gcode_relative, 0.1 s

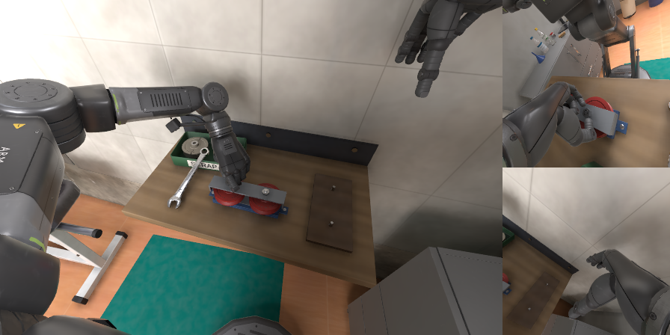R 473 -159 1264, 0 0 -100, 100 0 0, 96, tips 15 -12 123, 21 106 124, 4 106 125, -13 107 122, -28 104 102. L 430 157 948, 0 1 -100, 74 67 1, 15, tips 17 -25 107, 17 -68 108, 6 -44 72, -10 -40 64, -21 -39 57. Base. Head 14 46. Camera 82 -2 1414, 66 18 -73, 24 -97 -2

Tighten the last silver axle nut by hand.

T2 G91 G1 X0.4 Y0.4 Z-0.8 A-0.2 B0.0 C12.3 S15.5
T2 M100 (ring) 0.1 -0.3 0.9
T2 M100 (little) -0.3 0.1 1.2
